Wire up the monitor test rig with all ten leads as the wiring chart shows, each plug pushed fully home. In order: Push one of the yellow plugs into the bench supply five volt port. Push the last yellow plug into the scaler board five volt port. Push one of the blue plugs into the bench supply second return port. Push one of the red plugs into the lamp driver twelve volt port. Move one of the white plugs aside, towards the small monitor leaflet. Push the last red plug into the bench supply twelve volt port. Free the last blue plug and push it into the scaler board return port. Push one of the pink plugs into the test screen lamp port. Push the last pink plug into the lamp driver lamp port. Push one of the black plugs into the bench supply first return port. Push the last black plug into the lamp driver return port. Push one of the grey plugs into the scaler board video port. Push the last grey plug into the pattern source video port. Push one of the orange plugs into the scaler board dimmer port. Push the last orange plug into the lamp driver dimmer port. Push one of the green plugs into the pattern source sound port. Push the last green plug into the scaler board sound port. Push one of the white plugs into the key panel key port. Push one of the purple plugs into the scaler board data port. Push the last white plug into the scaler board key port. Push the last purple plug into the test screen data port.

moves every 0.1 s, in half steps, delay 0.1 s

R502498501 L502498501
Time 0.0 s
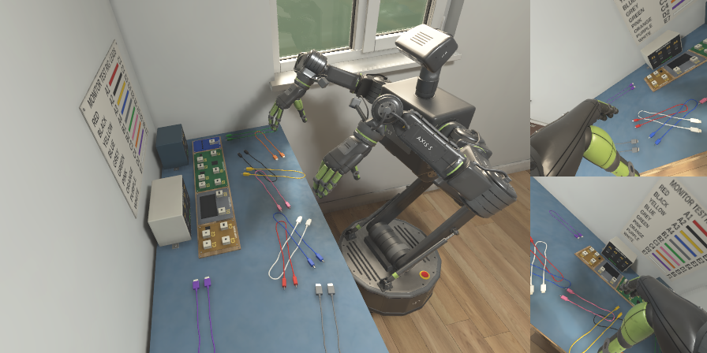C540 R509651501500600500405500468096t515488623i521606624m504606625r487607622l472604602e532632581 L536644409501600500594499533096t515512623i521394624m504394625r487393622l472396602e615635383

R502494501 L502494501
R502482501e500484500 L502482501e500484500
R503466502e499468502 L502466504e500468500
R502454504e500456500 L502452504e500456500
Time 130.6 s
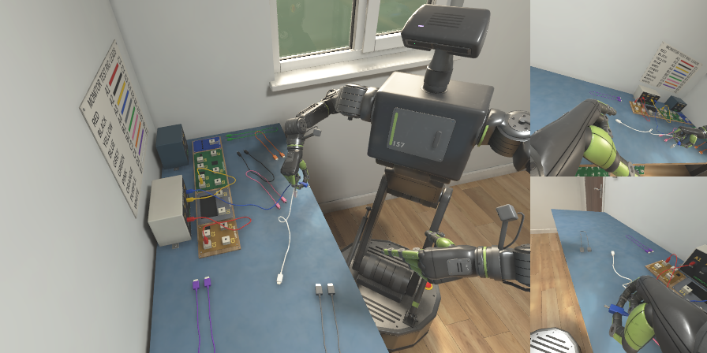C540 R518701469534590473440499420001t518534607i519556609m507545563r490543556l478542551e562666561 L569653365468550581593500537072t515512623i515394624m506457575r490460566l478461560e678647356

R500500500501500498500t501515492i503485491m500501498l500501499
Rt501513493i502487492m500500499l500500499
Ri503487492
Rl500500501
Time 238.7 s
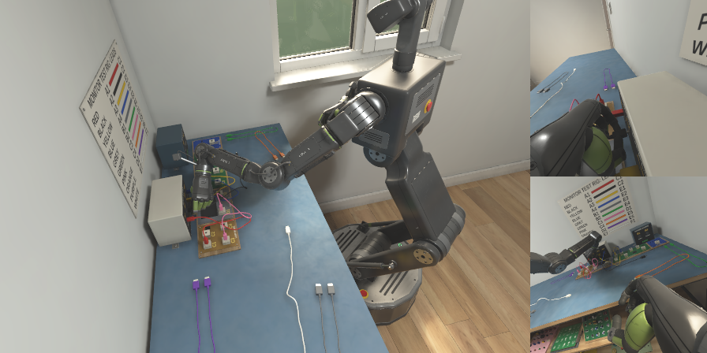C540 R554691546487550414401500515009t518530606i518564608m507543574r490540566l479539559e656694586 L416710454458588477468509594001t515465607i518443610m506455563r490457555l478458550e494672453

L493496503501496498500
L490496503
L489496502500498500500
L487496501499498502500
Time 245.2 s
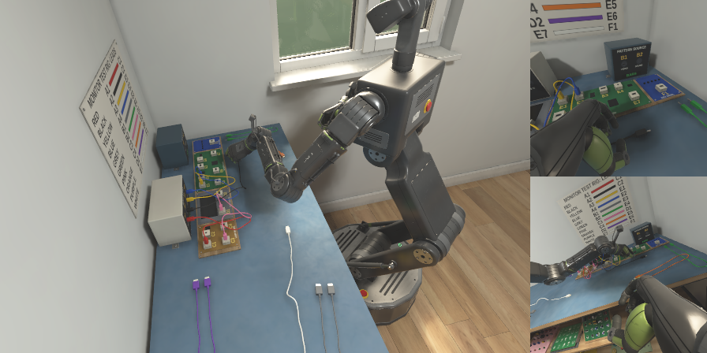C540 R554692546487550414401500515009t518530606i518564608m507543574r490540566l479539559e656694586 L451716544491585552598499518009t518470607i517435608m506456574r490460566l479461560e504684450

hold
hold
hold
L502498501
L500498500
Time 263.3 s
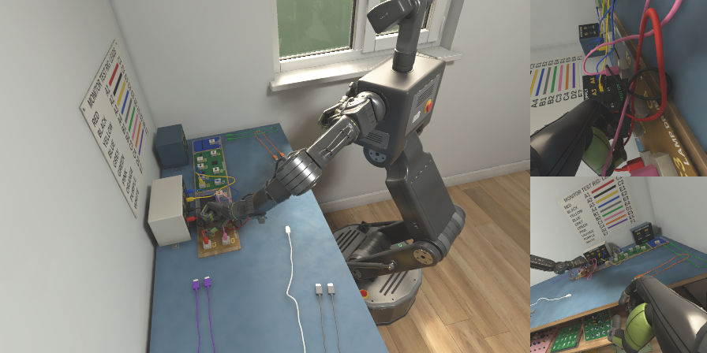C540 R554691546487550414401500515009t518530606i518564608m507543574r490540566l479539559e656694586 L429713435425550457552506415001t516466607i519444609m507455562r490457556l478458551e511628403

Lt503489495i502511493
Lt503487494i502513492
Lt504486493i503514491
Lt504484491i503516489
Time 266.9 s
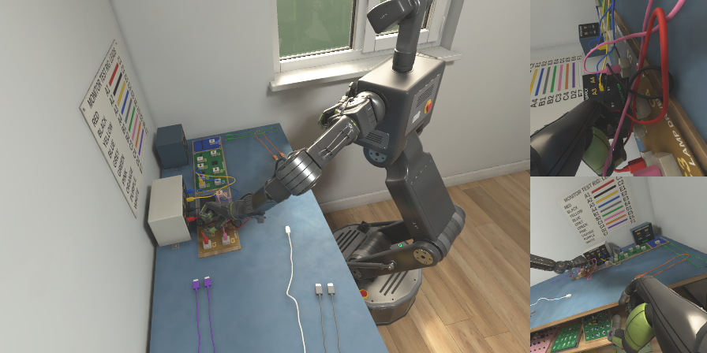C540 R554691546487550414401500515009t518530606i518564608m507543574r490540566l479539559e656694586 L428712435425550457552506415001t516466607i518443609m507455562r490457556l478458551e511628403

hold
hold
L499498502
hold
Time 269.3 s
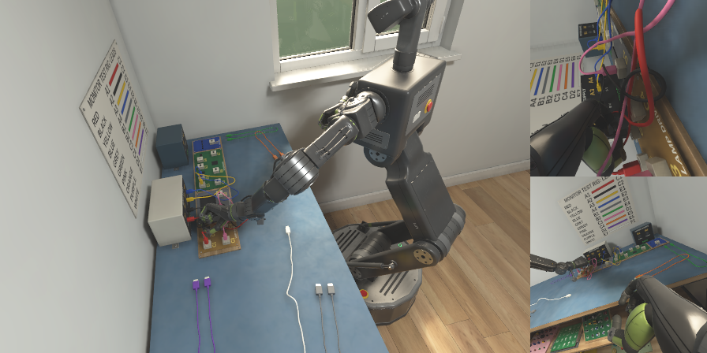C540 R554691546487550414401500515009t518530606i518564608m507543574r490540566l479539559e656694586 L428714435425550458552507415001t515465606i518443609m507455563r490457556l478458551e509629404

L503512500498500499500
hold
L506514499
L506516499
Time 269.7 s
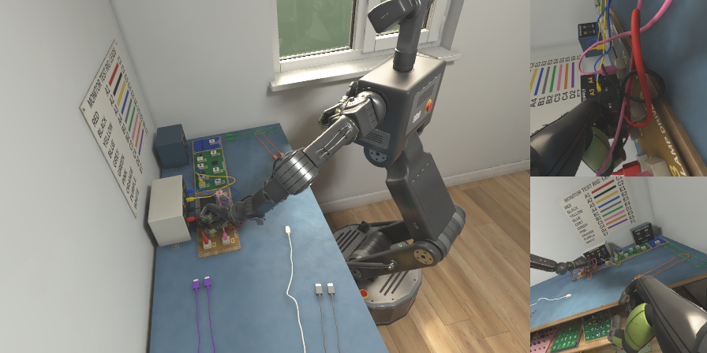C540 R554691546487550414401500515009t518530606i518564608m507543574r490540566l479539559e656694586 L427715435424550458552507415001t515465606i518443610m507455563r490457556l478458551e509629404

hold
L506516499497502498500
hold
hold
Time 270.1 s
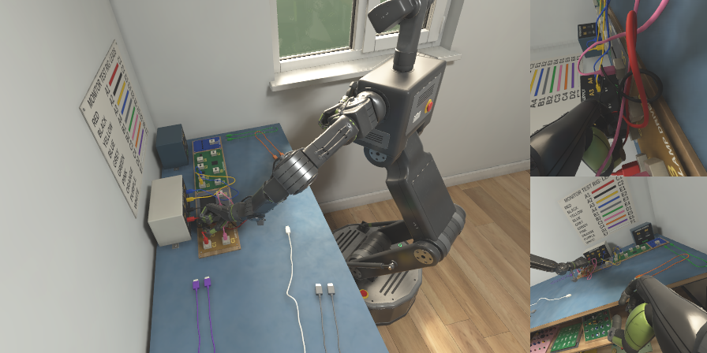C540 R554691546487550414401500515009t518530606i518564608m507543574r490540566l479539559e656694586 L428715436424549458552507415001t514465606i518443610m507455563r490457556l478458551e508629405

L504514498500500497500
hold
hold
L506514499498500499500
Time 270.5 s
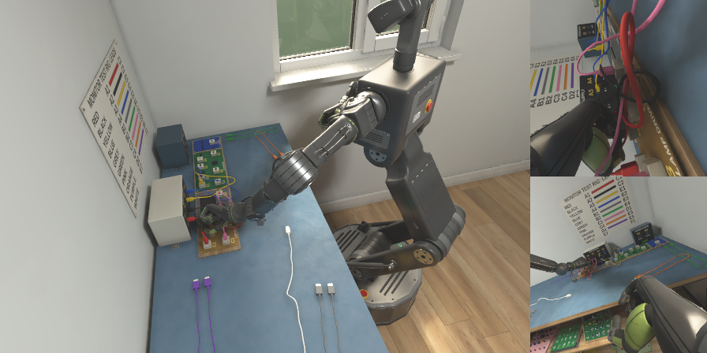C540 R554691546487550414401500515009t518530606i518564608m507543574r490540566l479539559e656694586 L428715435424550458552507415001t514465606i518443610m507455563r490457556l478458551e508630405

L506514499497500500500
L504516498
L503516500
L504516501
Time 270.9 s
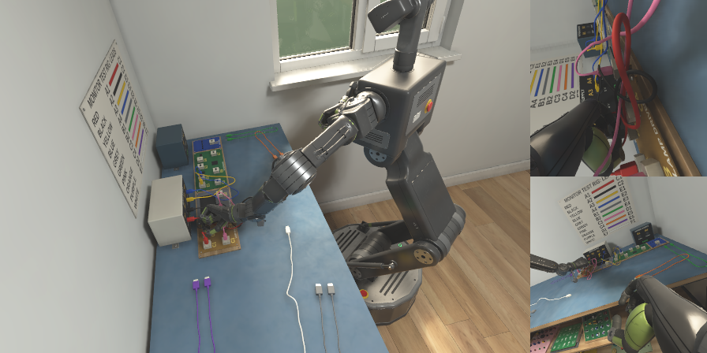C540 R554691546487550414401500515009t518530606i518564608m507543574r490540566l479539559e656694586 L428716435424549457552507415000t513464606i518443610m507455563r490457556l478458551e508630405

L503516500
hold
hold
L504510498501500496500
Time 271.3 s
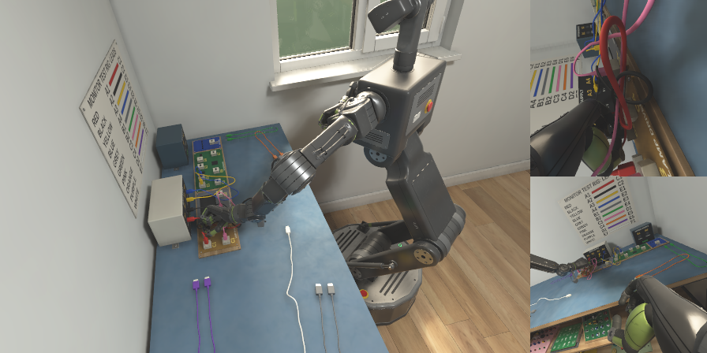C540 R554691546487550414401500515009t518530606i518564608m507543574r490540566l479539559e656694586 L428716435424549457552507415001t513465606i518443610m507455563r490457556l478458551e507630405

L504510498502502494500
hold
L504510498498500496500
L503504500
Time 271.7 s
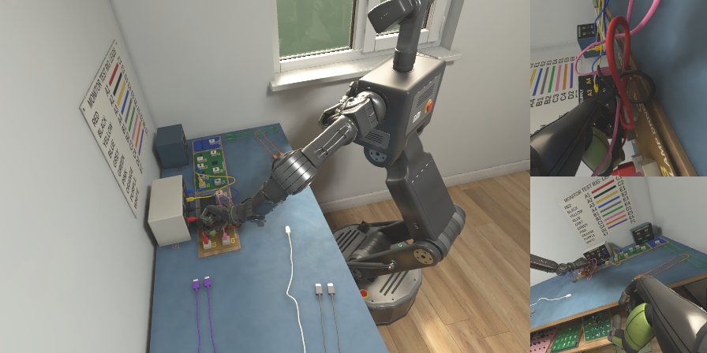C540 R554691546487550414401500515009t518530606i518564608m507543574r490540566l479539559e656694586 L428716435424551458552507415001t513464606i518443610m507455563r490457556l478458551e508630405

L503500500
L500494500
L500490500500500500500
L500488500
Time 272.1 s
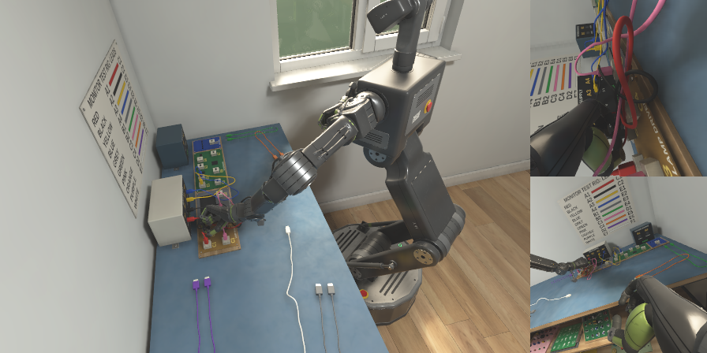C540 R554691546487550414401500515009t518530606i518564608m507543574r490540566l479539559e656694586 L428716435425552458552505415001t514465606i518443610m507455563r490457556l478458551e508629404

hold
hold
hold
L502496501t505476484i506524481
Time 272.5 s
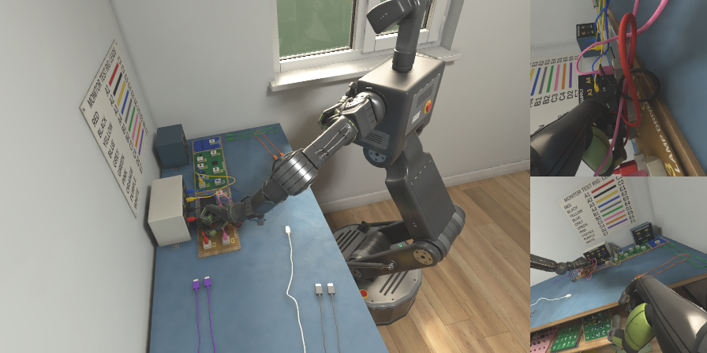C540 R554691546487550414401500515009t518530606i518564608m507543574r490540566l479539559e656694586 L428716435425551458552506415001t516465607i518443610m507455563r490457556l478458551e509629404

L502500501t503482489i504517486m500501502r500501502l500501501
Lt502494496i501504494m500500506r500501503l501502505
Lt501504501i499494498m500502508r500502508l500501506
L503498502t501506502i499492499m500501508r500502507l501502507
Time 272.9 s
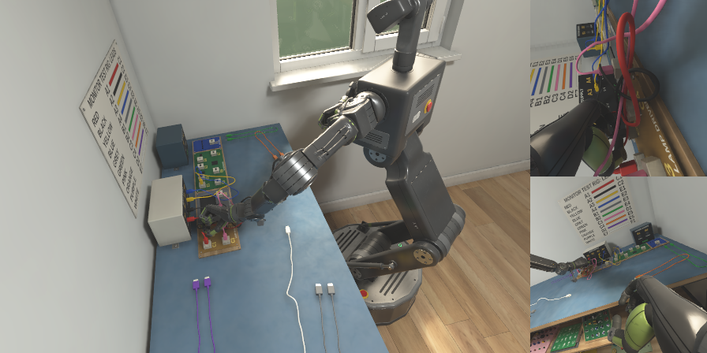C540 R554691546487550414401500515009t518530606i518564608m507543574r490540566l479539559e656694586 L428716435425551458552506415001t516465606i518442608m507456567r490458559l478460554e509629404

L505496503t501507502i499492500
L509494504t501504500r500500502
L514490508t501502499i499497500m500500501r500500502
L521482512t501501499i500498500
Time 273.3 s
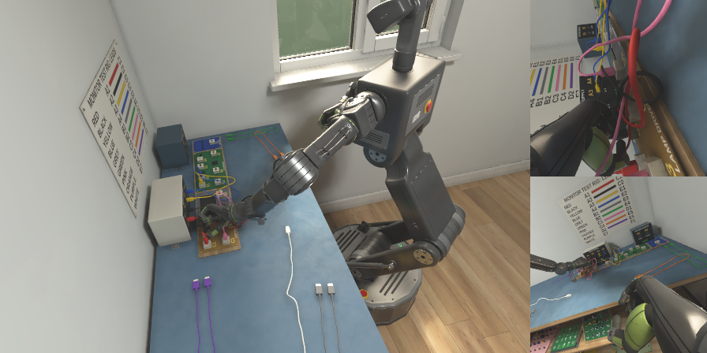C540 R554691546487550414401500515009t518530606i518564608m507543574r490540566l479539559e656694586 L429715436425551458552506415011t517472607i517434608m507457574r490460565l479461559e510629403

L524478517t500498499i500501500
L518484513t500493498i501506498m500500498r500500498l500499498
Lt501489496i502510496m500500497r500500497l501500497
L502498501t501489495i502510495m500500497r500500497l501500497
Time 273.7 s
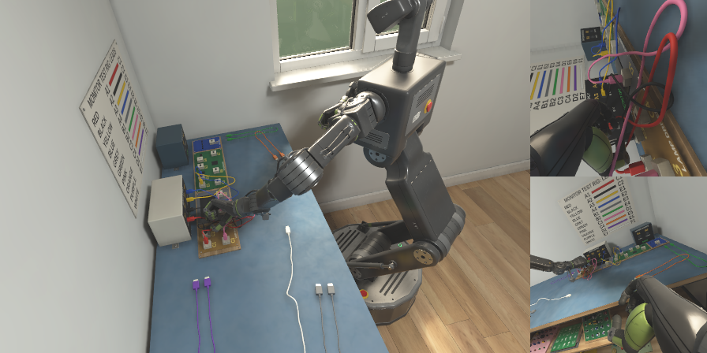C540 R554691546487550414401500515009t518530606i518564608m507543574r490540566l479539559e656694586 L432712438425551458552506415005t518468605i518437606m507457573r490460565l479461558e512627402

Lt499505502i499497502m500500502r500500502l500500502
Lt499508504m500500502r500500502l500500502
Lm500500502r500500502
Lt500504501m499499501r500500501l500500501
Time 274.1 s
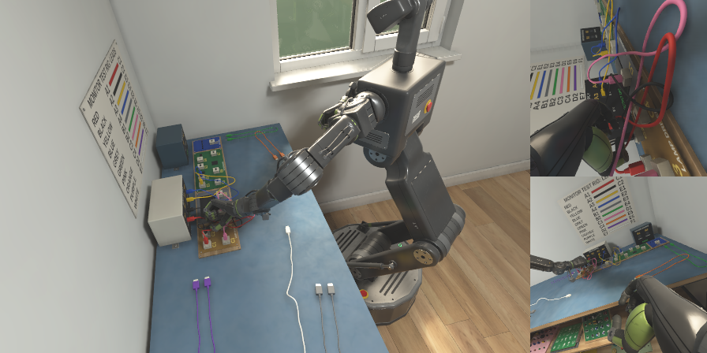C540 R554691546487550414401500515009t518530606i518564608m507543574r490540566l479539559e656694586 L432712438425551458552506415006t517468606i518437607m507457573r490460565l479461559e512627402

L503496502
Lt500502500m500500501
hold
L502498501
hold
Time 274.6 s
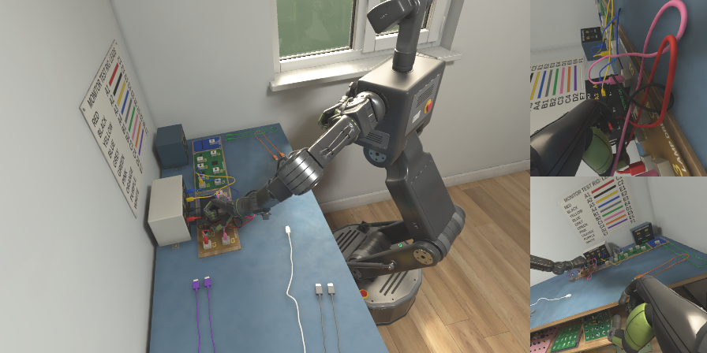C540 R554691546487550414401500515009t518530606i518564608m507543574r490540566l479539559e656694586 L433712438425551458552506415010t517471607i518436608m506457574r490460566l478461559e512627402

L513490506t500505500i500496500
L535472513
L561452521t500505500
L582436529t500501500
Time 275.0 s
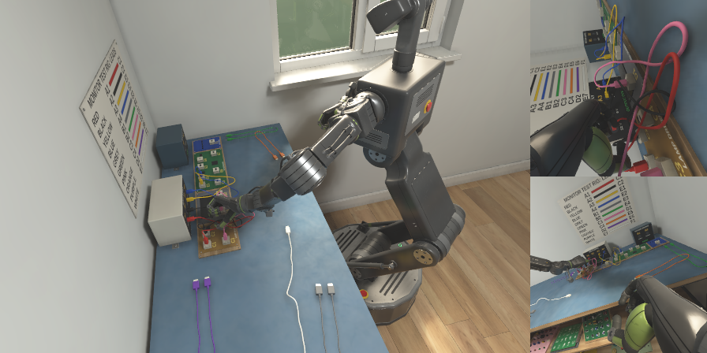C540 R554691546487550414401500515009t518530606i518564608m507543574r490540566l479539559e656694586 L439707441425551458552506415016t517476606i518433608m506457574r490460566l478461559e516624399

L587434530
L578440526t500498500
L552458520
L525480510
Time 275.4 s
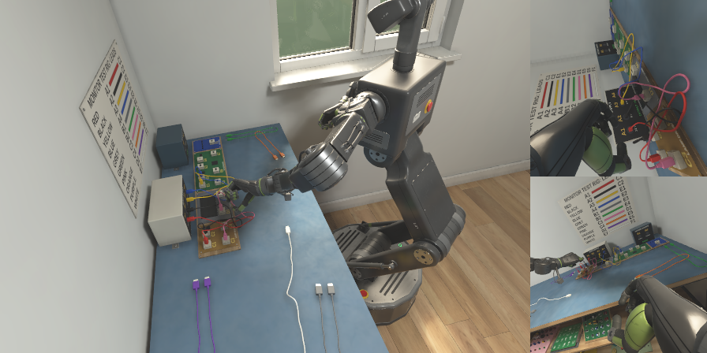C540 R554691546487550414401500515009t518530606i518564608m507543574r490540566l479539559e656694586 L454695445425551458552506415016t517475607i518432608m506457574r490460566l478461559e524618395

hold
hold
hold
hold
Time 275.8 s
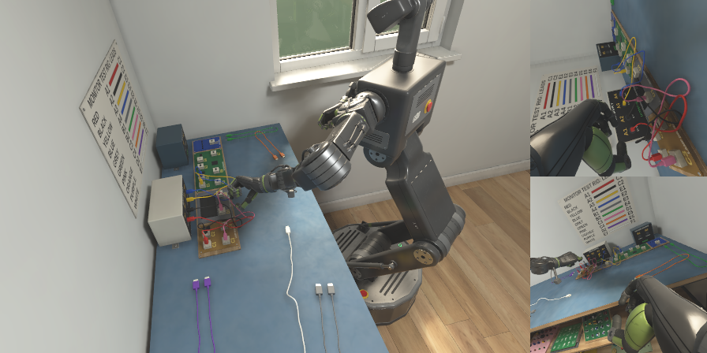C540 R554691546487550414401500515009t518530606i518564608m507543574r490540566l479539559e656694586 L456694446425551458552506415015t518475607i518432608m506457574r490460566l478461559e526617394

B500500501
B499500511
B498499528
B497498545
B496498556
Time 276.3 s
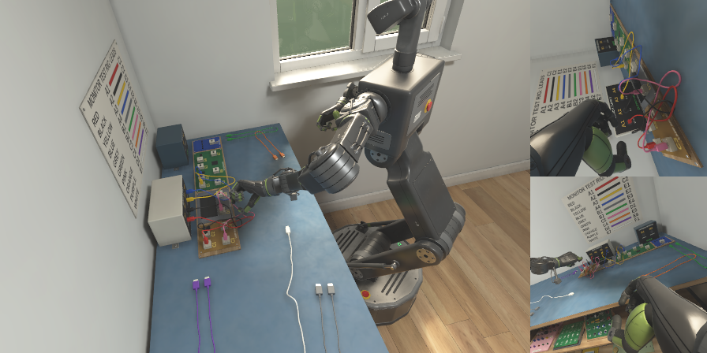C540 R551691542494550414400500507009t518530606i518564608m507543574r490540566l479539559e650694589 L461694435429551452558506419015t518475607i518432608m506457574r490460566l478461559e535617389

B495498561
B496499557
B497499546
B498499530
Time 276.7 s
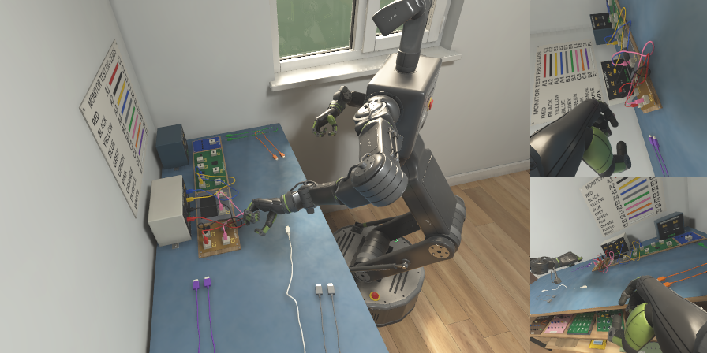C540 R547691532508550414400500491009t518530606i518564608m507543574r490540566l479539559e636694595 L475694411437551441571506430015t518475607i518432608m506457574r490460566l478461559e555617378

hold
hold
hold
hold
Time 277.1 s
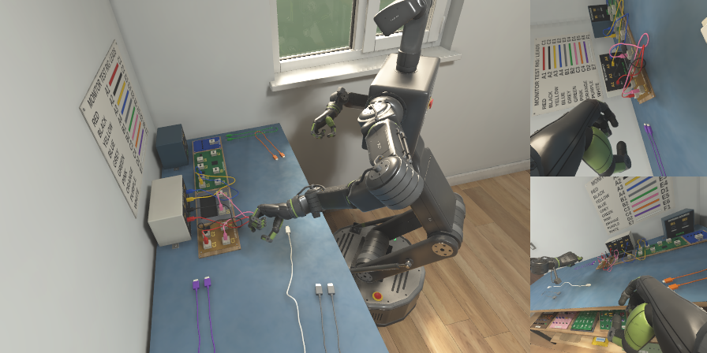C540 R546691531510550414401500489009t518530606i518564608m507543574r490540566l479539559e635694596 L477694409439551440572506431015t518475607i518432608m506457574r490460566l478461559e558617377

hold
hold
hold
L499496504
L497496505
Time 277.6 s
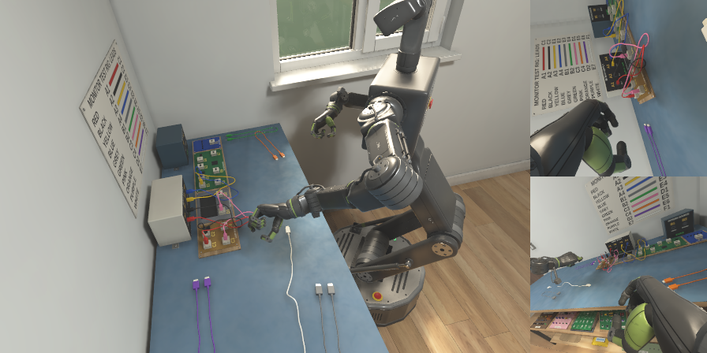C540 R546691531510550414401500489009t518530606i518564608m507543574r490540566l479539559e635694595 L477694409439551440572506431015t518475607i518432608m506457574r490460566l478461559e558617377

L491494506
L487494508e486496502
L484492513500498500500e480498503
L481490516503498500500e479500505
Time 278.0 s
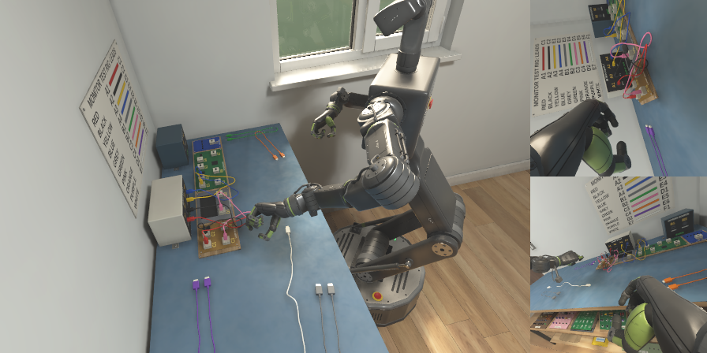C540 R546691531510550414401500489009t518530606i518564608m507543574r490540566l479539559e635694595 L475693410439551440572506431015t518475607i518432608m506457574r490460566l478461559e557617377

L478488521e477500505
L475488524503498500500e470500508
L475488529504498498500e469504510
L474488533505498496500e469504510
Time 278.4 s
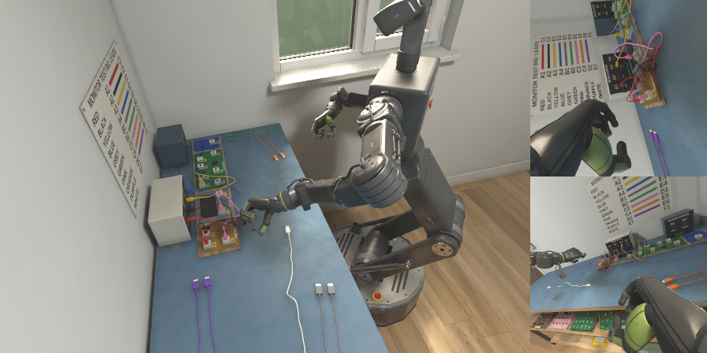C540 R546691531510550414401500489009t518530606i518564608m507543574r490540566l479539559e635694595 L470692414440553440573507432015t518475607i518432608m506457574r490460566l478461559e551617379

L473490538508498496500e469508510
L474492543509496494500e466512510
L476492547510496493500e465514512
L480494552513498492500e467516511
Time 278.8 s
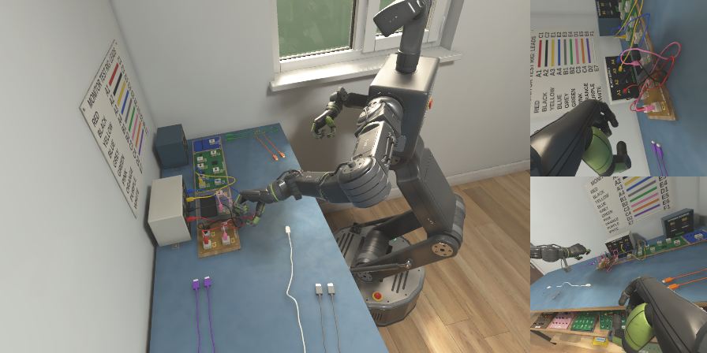C540 R546691531510550414401500489009t518530606i518564608m507543574r490540566l479539559e635694596 L464690423444559442575508435015t518475607i518432608m506457574r490460566l478461559e544619381

L482496556514498490500e466520513
L486498558515496489500e465524515
L492500560516496487500e468528514
L498502562520496485500e472532515
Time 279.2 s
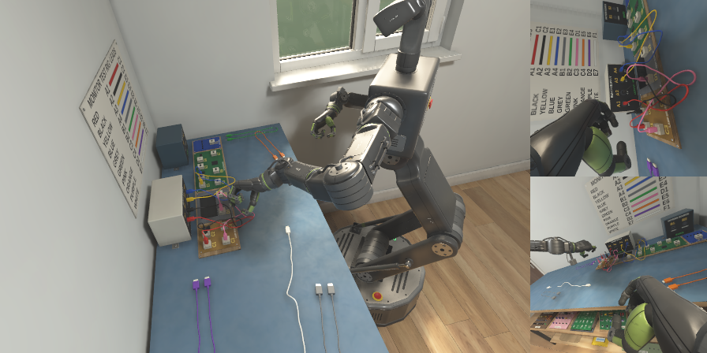C540 R546691531510550414401500489009t518530606i518564608m507543574r490540566l479539559e635694596 L461691435450569448578509437015t518475607i518432608m506457574r490460566l478461559e537623384

L500500562522496483500e475534511
L506500561524496480500e478534514
L512500560525496479500e479534512
Re496504502 L516498558526496477500e487542511
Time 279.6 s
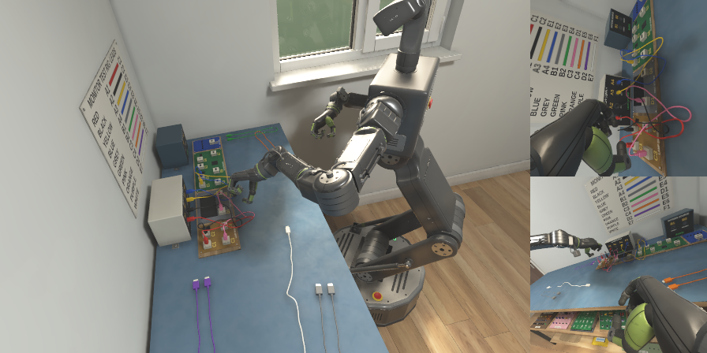C540 R546692531510550414401500489009t518530606i518564608m507543574r490540566l479539559e635694596 L462692450465585461581507442015t518475607i518432608m506457574r490460566l478461559e530632387

L519496553526496477500e492548511
L525498552530494472500e497552508
L527492548532494472500e503554507
L525488540531496473500e507546505
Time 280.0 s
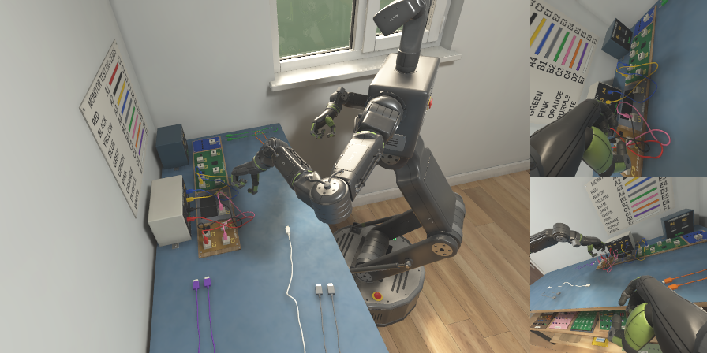C540 R546691531510550414401500489009t518530606i518564608m507543574r490540566l479539559e635694596 L467692459480595476584503445015t518475607i518432608m506457574r490460566l478461559e529639388

L525484530530496475500e512544504
L524480525529496476500e514540500
L526478519528498478500e519542501
L526478511528498481500e524542500
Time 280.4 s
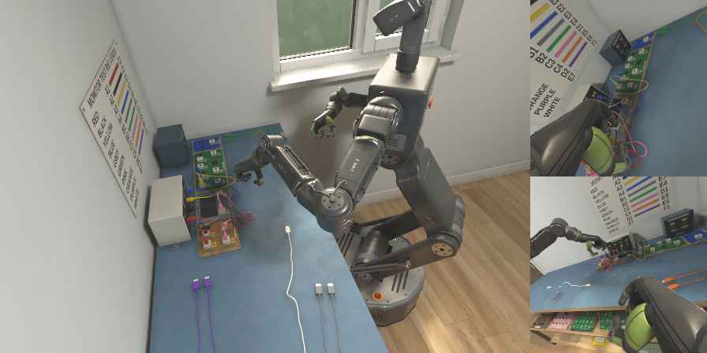C540 R546692531510550414401500489009t518530606i518564608m507543574r490540566l479539559e635694596 L472689466499600497585499448015t518475607i518432608m506457574r490460566l478461559e531649389

L524476505528496481500e527534497
L523474499526496481500e523528499
L521472495524498483500e524524497
L520472492524498487500e526522499
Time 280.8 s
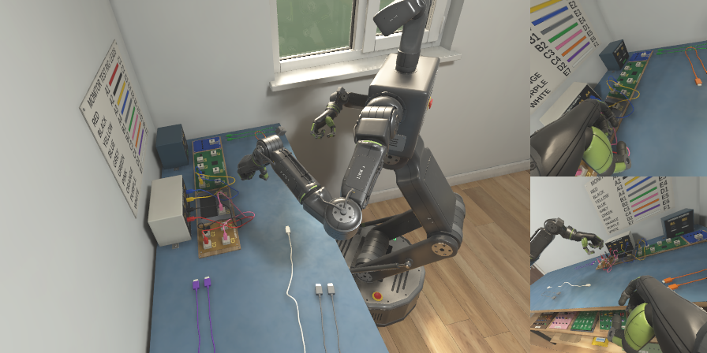C540 R546691531510550414401500489009t518530606i518564608m507543574r490540566l479539559e635694596 L478684467514597519586498450015t518475607i518432608m506457574r490460566l478461559e538658389

L520474489521498488500e528520495
L519474487520498489500e527520497
L516476484519498491500e527518497
L513478485515498493500e524514497
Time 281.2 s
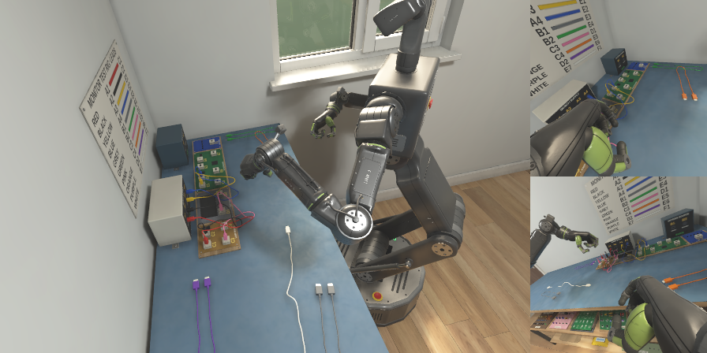C540 R546691531510550414401500489009t518530606i518564608m507543574r490540566l479539559e635694596 L482678465521592534587499451015t518475607i518432608m506457574r490460566l478461559e544663388

L512480486512498494500e520508497
L511482488511498495500e517506497
L510484490510498497500e515506496
L507488493507500497500e511504498
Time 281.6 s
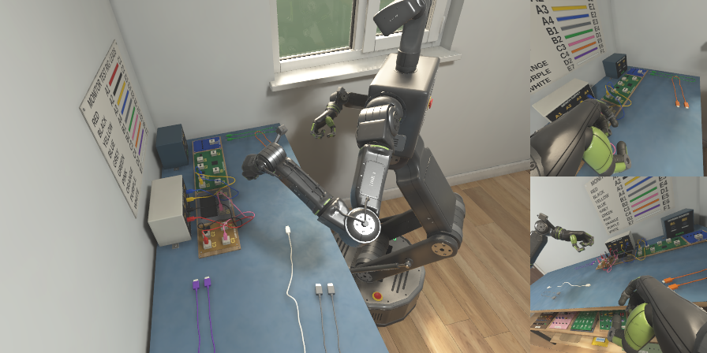C540 R546691531510550414401500489009t518530606i518564608m507543574r490540566l479539559e635694596 L484675462523588541588500452015t518475607i518432608m506457574r490460566l478461559e547664387

L505492496504500498500e506502499
L503494500
hold
hold
L502498501
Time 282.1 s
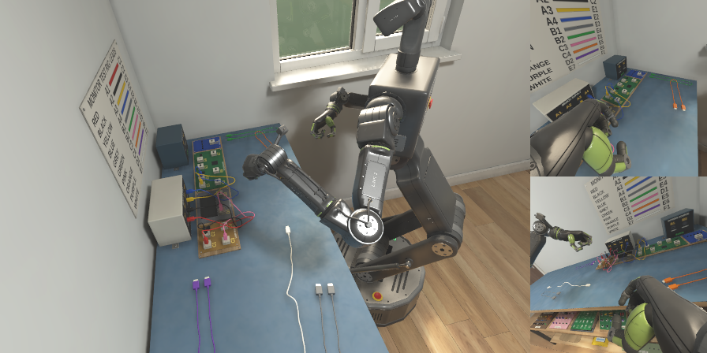C540 R546691531510550414401500489009t518530606i518564608m507543574r490540566l479539559e635694596 L485674461524587544588500452015t518475607i518432608m506457574r490460566l478461559e549665387

hold
L505500493
L516510474500498500500
L530522448500496500500
L544532421500492500500
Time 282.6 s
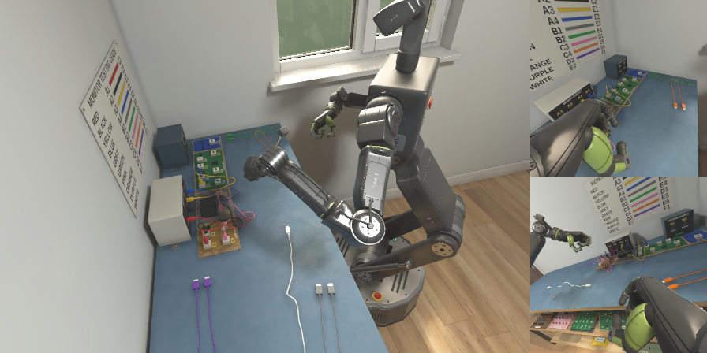C540 R546691531510550414401500489009t518530606i518564608m507543574r490540566l479539559e635694596 L487675457523587544589500453015t518475607i518432608m506457574r490460566l478461559e556670388

L551538404500490500500
L557542396500488500500
L559544392500488500500
L559544390500486500500
